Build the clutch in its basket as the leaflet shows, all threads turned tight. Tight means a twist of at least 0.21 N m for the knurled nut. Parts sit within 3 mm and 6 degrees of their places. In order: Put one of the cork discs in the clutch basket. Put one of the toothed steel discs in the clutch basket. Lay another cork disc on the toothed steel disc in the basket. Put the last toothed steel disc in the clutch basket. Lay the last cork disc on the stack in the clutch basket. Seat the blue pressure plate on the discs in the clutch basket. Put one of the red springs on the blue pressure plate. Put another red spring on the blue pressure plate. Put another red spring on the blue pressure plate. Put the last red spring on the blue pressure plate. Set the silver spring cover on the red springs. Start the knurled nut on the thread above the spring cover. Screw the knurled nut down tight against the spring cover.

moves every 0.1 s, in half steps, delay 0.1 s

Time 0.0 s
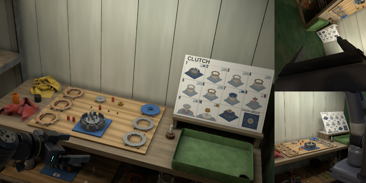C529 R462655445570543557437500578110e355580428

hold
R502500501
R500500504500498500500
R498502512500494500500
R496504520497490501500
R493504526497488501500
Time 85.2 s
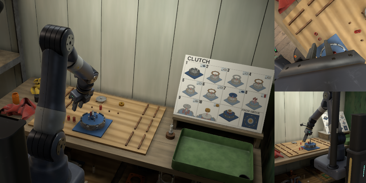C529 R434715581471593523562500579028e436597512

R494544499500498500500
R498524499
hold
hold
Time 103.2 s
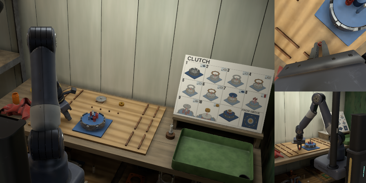C529 R425728586528593524565500424014e418603526

R501480498
R501458498
R501428498
R507408495501502498500
R526412487500506500500
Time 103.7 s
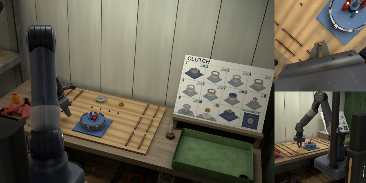C529 R425717586528593524565500424013e420597515

R545430479500510500500
R571448470500516500500
R590464460500522500500
R593480459500522500500
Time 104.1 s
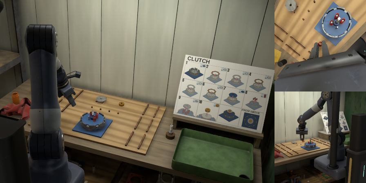C529 R437703581530593522557500418013e426593502

R580496462498518499500
R553518474498512499500
R530534487
R512542495
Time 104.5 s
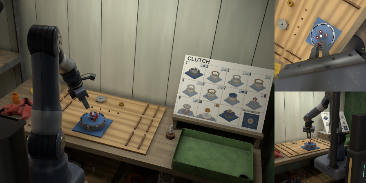C529 R451704574532593517547500412013e429593502

R504538497
R500524500
hold
hold
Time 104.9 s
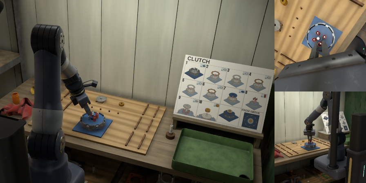C529 R452710574533593517547500412013e429594506

hold
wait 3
R501506498
R501514498
R501522498
